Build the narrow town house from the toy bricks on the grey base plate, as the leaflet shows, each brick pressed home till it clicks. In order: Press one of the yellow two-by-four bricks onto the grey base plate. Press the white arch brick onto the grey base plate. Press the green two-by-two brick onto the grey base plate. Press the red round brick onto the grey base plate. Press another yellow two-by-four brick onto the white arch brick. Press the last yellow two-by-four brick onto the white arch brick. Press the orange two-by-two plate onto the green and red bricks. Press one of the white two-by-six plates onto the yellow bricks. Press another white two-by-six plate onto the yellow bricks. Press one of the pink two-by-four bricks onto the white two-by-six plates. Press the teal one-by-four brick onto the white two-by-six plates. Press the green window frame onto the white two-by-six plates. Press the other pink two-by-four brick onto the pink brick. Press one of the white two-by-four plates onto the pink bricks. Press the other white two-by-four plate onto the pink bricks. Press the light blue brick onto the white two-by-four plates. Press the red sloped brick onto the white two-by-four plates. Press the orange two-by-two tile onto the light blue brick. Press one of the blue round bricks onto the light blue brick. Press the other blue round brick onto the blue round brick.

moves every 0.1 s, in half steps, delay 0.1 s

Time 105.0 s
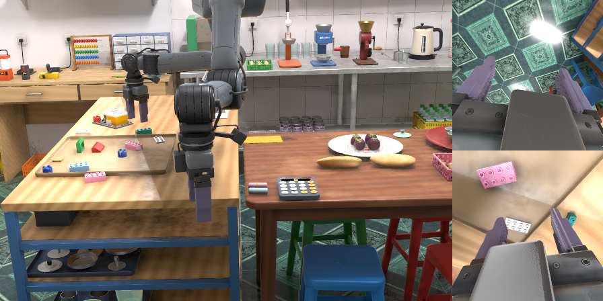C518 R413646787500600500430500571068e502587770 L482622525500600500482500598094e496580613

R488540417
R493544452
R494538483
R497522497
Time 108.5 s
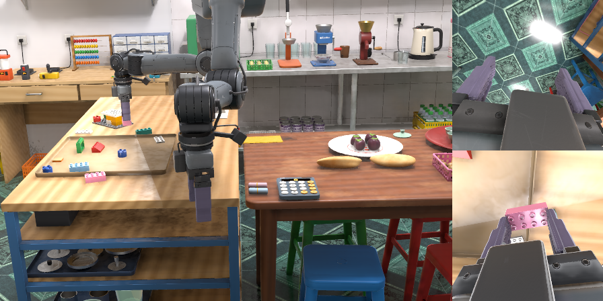C518 R400647806500600499482501598057e485590773 L482622525500600500482500598094e496580613

R480494558501536501500
R480494558500536500500
R480494558500536500500
R482494560500534500500
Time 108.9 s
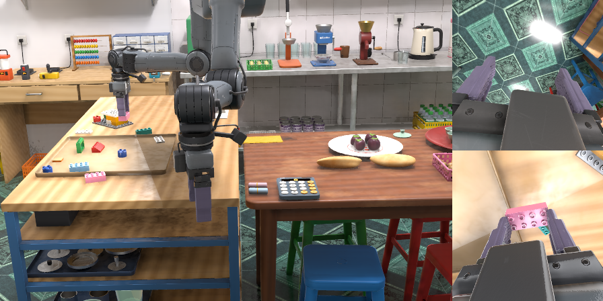C518 R396646819500600500509500600057e477590777 L482622525500600500482500598094e496580613

R483494558500534500500
R483494558501536499500
R482494560501536499500
R480494558501536501500
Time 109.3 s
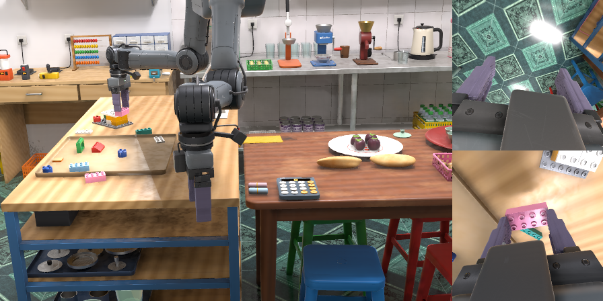C518 R392645832500600500536500593057e468589783 L482622525500600500482500598094e496580613

R480494558501534501500
R482494560500534500500
R478494570500530500500
R476496574500524500500
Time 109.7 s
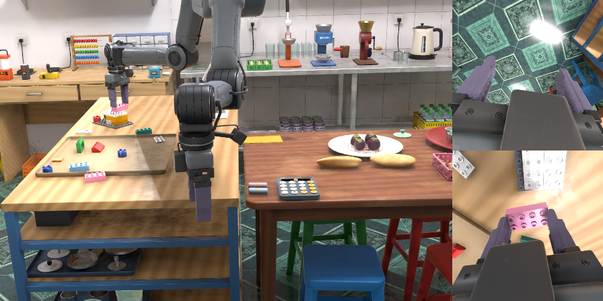C518 R388644846500600500559500580057e459587789 L482622525500600500482500598094e496580613

R483502558500514500500
R488510536501506501500
R496514516
R499512504
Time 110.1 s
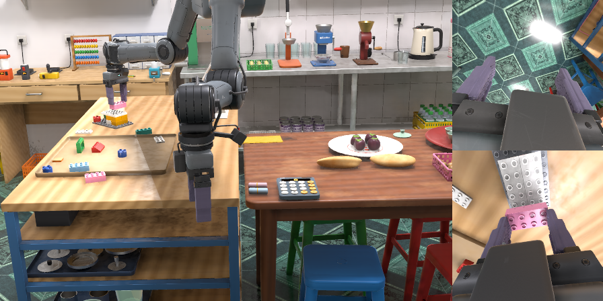C518 R384645857500600500567500574057e449582796 L482622525500600500482500598094e496580613

R500508500
hold
hold
hold
R500510500501500499500
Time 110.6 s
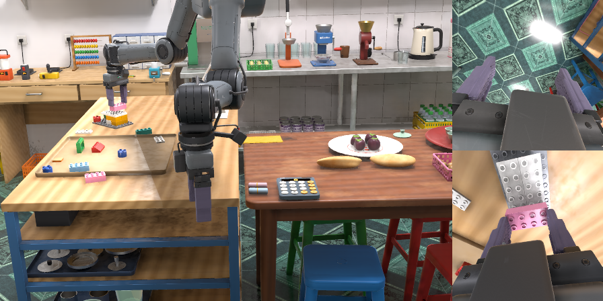C518 R384646857500600500567500575057e449582796 L482622525500600500482500598094e496580613

R501520501
R501518501
R500512500
hold
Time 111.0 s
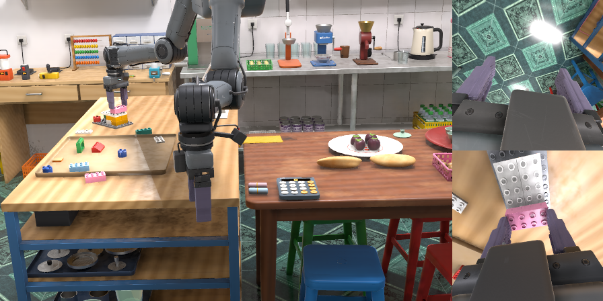C518 R385649857500600501567499574057e448582796 L482622525500600500482500598094e496580613

R500504500
hold
R503500500
R501500499
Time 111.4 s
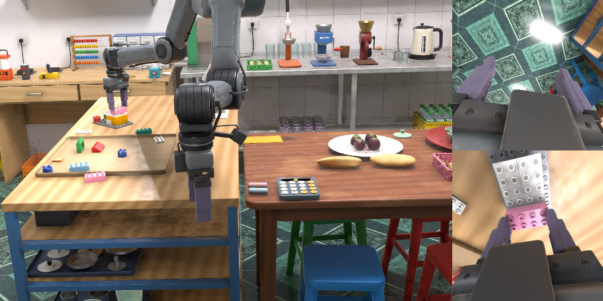C518 R384650857500600501567499574057e448582796 L482622525500600500482500598094e496580613

R499504499
R500518497
R506532494
R507534493
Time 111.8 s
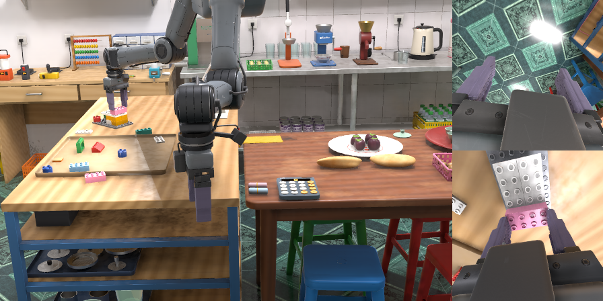C518 R384651857500600501567499574057e448582796 L481622526500600500482500598094e496580613

hold
hold
hold
R504512496
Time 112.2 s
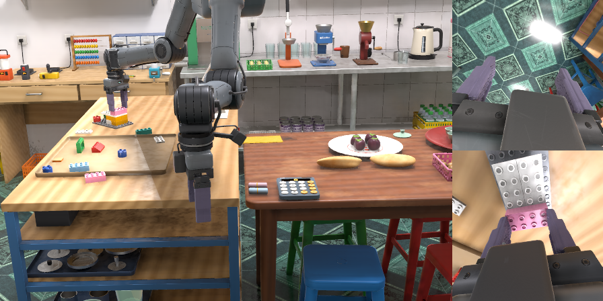C518 R384651857500600501567500575057e448582795 L481622526500600500482500598094e496580613

R501500499500500497510
R501498499500500497507
R500498500
hold
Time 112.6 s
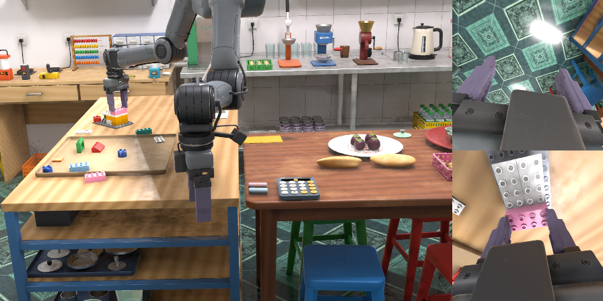C518 R385651857501600500567499575063e447582796 L482622525500600500482500598094e496581613

R500496500
R504486496
R511476486499502501514
R532480461499508501500
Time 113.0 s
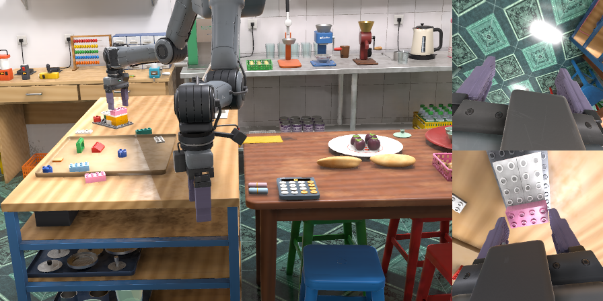C518 R385649856501600501567499574064e448582796 L481622525500600500482500598094e496580613

R552488437500514500500
R566500422500522500500
R570508418500530500500
R570510418500534500500
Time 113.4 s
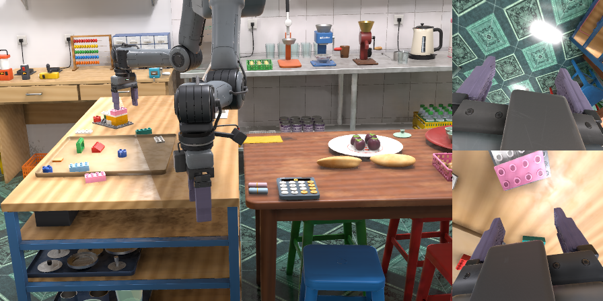C518 R397647842500600501576500565078e462588788 L482622525500600500482500598094e496580613

R569514419499532499500e577510460
R563526425499528499500e561504456
R554536435499524499500
R533540460499514499500
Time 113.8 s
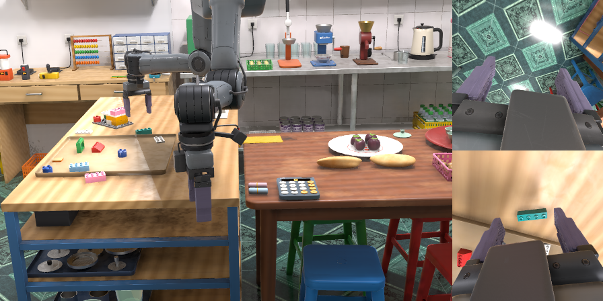C518 R411651825500600500589500546078e479590777 L482622525500600500482500598094e496580613

R511536486500504500500
R499520499
hold
hold
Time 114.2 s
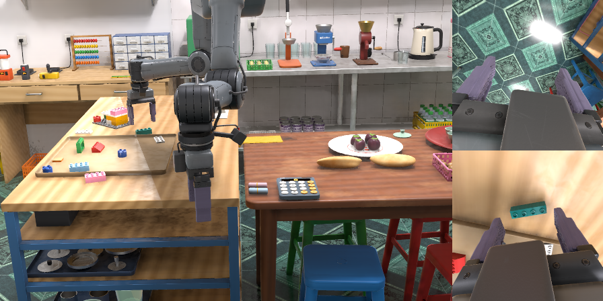C518 R414657822500600500591500542078e480590769 L481622525500600500482500598094e496580613

hold
hold
hold
R500510500500500500494
R500522500
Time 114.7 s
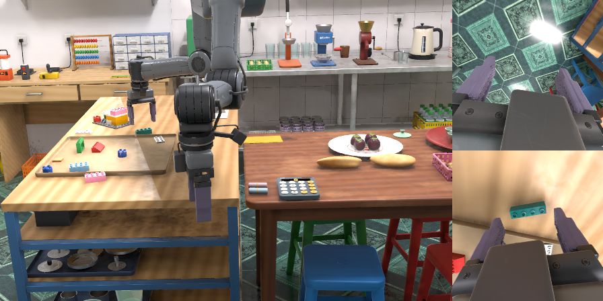C518 R414657822500600500591500542078e480590769 L482622525500600500482500598094e496580613

R500534497
R501540499
R500532500
R500520500
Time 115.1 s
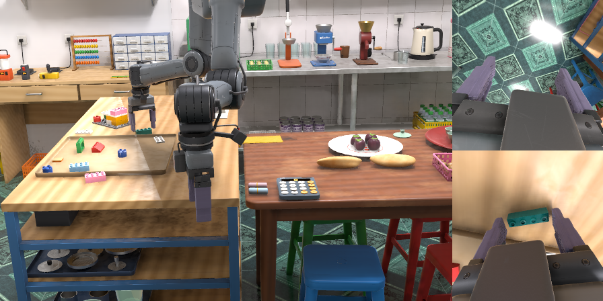C518 R414665822500600500591500542072e475590765 L482622525500600500482500598094e496580613

R501510501
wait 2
R500498500500500500460
R500500500500500500460
R500500500500500500460
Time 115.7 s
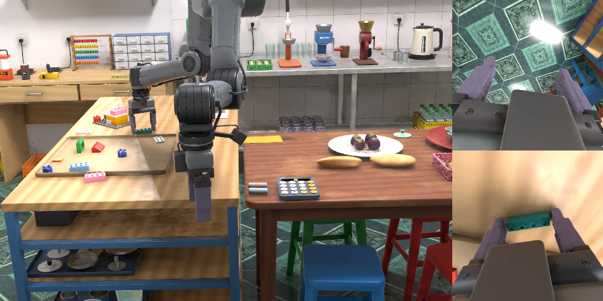C518 R414667822500600500591500542072e474589763 L482622525500600500482500598094e496580613

hold
hold
R500500500500500500490
R500498500500500500490
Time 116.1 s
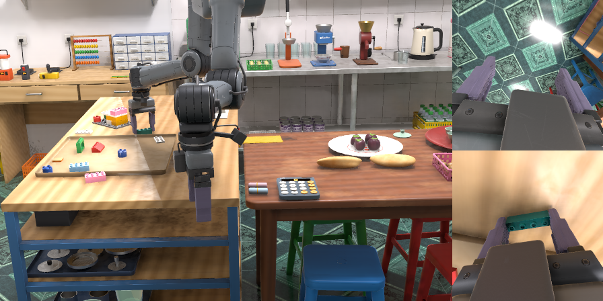C518 R414667822500600500591500542062e474589763 L482622525500600500482500598094e496580613

R500486500500500500490
R499468501
R495444509
R486426517500496500500
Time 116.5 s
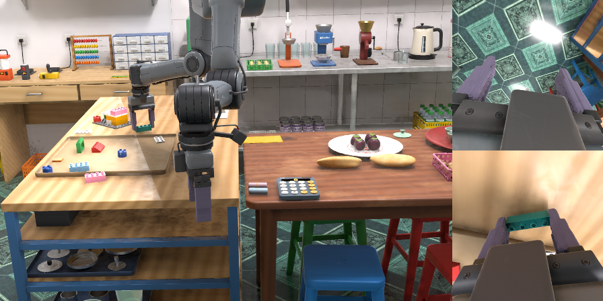C518 R414662822500600500591500542062e476590765 L482622525500600500482500598094e496580613

R467430538500490500500
R449446556499484499500
R435464568499482499500
R431476572499482501500
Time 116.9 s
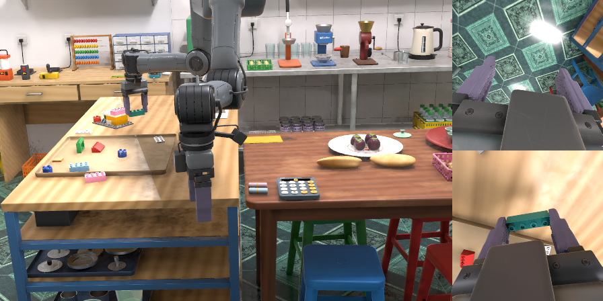C518 R406648831501600500587499550062e477590780 L482622525500600500482500598094e496580613

R432484574499482501500
R434486575501480501500
R434486575501480501500
R432486574501482501500
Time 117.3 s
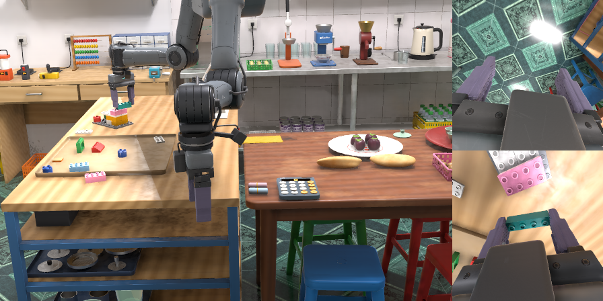C518 R391645848500600500578500562062e459587790 L482622525500600500482500598094e496580613

R432486574501482501500
R435490574501482501500
R442510566501486501500
R453528552501490501500
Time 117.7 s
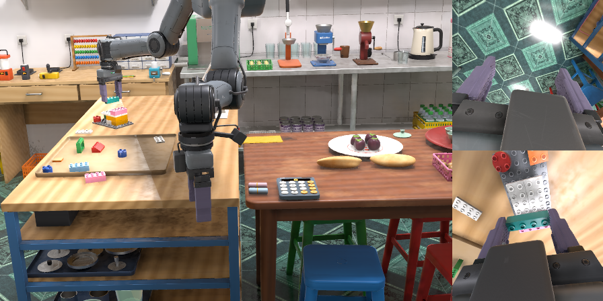C518 R376643864500600500569500572062e441577801 L482622525500600500482500598094e496580613

R474534527
R492530509
R500524500
R500516500
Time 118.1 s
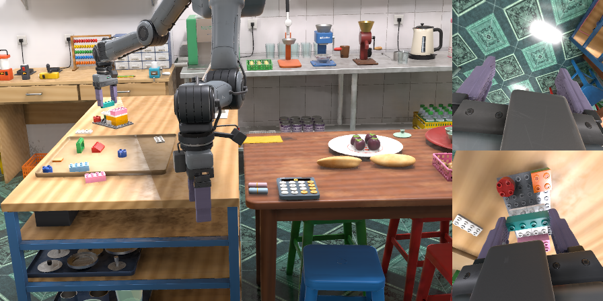C518 R371650869500600500567500574062e432568809 L482622525500600500482500598094e496580613

hold
hold
hold
R501502499
hold
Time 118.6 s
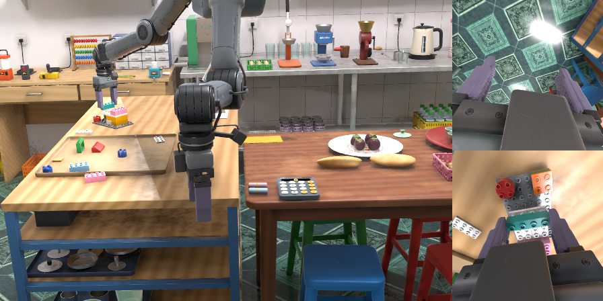C518 R371651869500600500567500574062e431567809 L482622525500600500482500598094e496580613

hold
R500508500
R501514499500498497500
R500510500
R499504501500500500500
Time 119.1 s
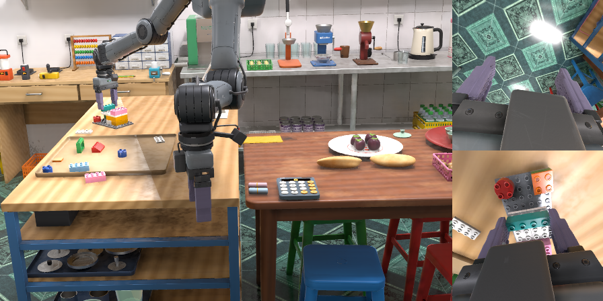C518 R371653869501600500566499575062e430566810 L482622525500600500482500598094e496580613

R501502499
hold
hold
R499504499
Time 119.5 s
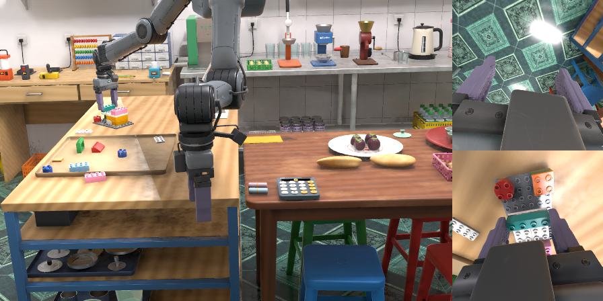C518 R371653869501600500566499575062e430566810 L482622525500600500482500598094e496580613

R501514496
R506522494
R507522493
hold
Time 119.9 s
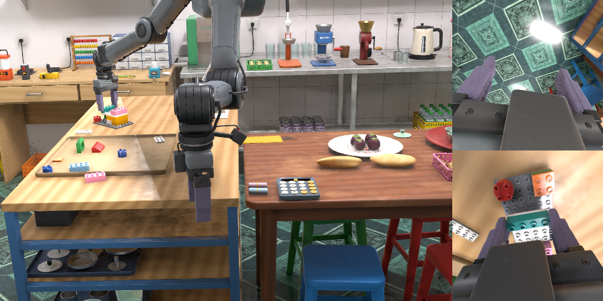C518 R371654869500600500566500575062e430566810 L481622526500600500482500598094e496580613

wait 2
R504510496
R501502499500500500510
R500500500500500500507
hold
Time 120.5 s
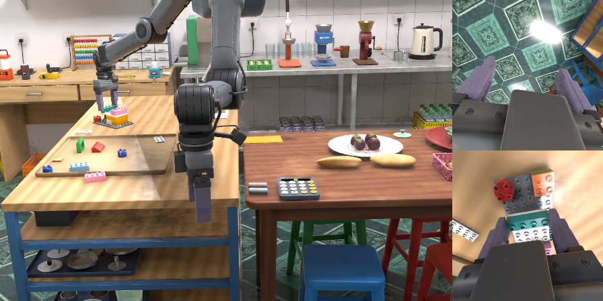C518 R371654869500600500566500575062e430566810 L481622526500600500482500598094e496580613

hold
hold
hold
R499496499
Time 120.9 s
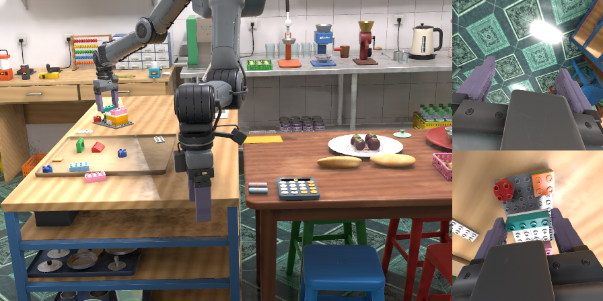C518 R371654869500600500566500575069e430566810 L482622525500600500482500598094e496580613

R499484499
R500470489500500500508
R496466455500496500500
R494472420500492500500
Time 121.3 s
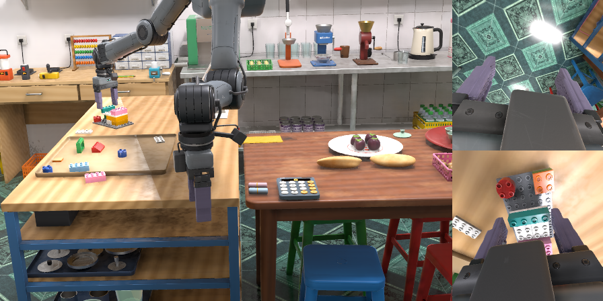C518 R371650868500600500567500575069e432568808 L481622526500600500482500598094e496580613

R492486396500484500500
R490496391499476499500
R490500391499472499500
R490502391500470500500
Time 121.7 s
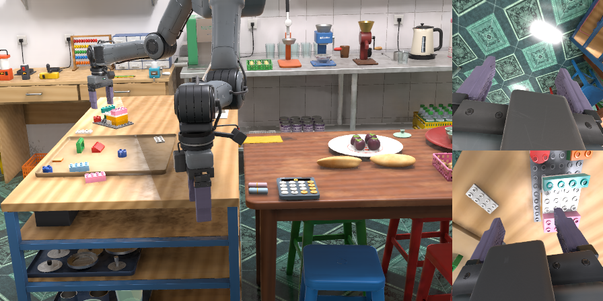C518 R369646848500600500557500582077e440578795 L482622525500600500482500598094e496580613

R490506388500470500500
R489506390499470499500
R490504391499470499500
R490502391500470500500
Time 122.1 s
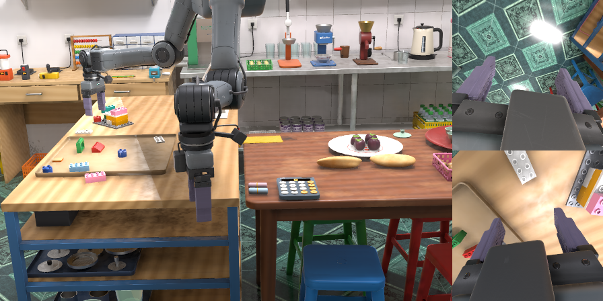C518 R367647824500600501537499593077e447584786 L482622525500600500482500598094e496580613

R492504393500472500500
R489504393499472501500
R489504393497470500500
R490504391499472499500
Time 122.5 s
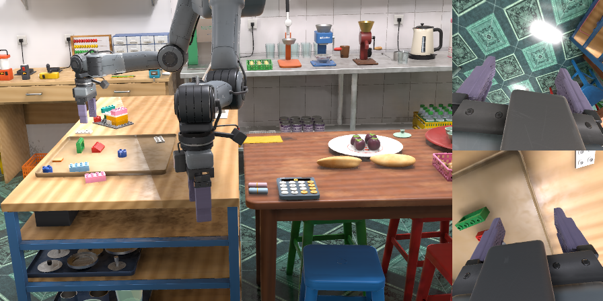C518 R365647800500600501516499599077e451586779 L482622525500600500482500598094e496580613

R489504396500478500500
R491508403500484500500
R496516432
R498520465
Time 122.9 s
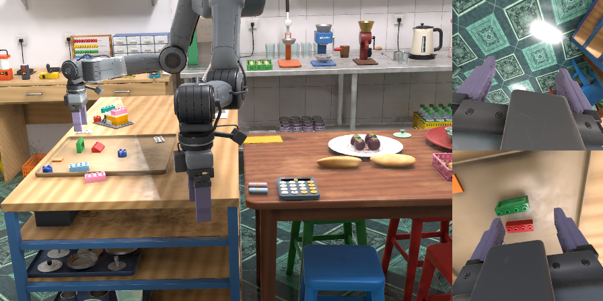C518 R363649777500600501498499600077e451586774 L482622525500600500482500598094e496580613

R498514487
hold
hold
hold
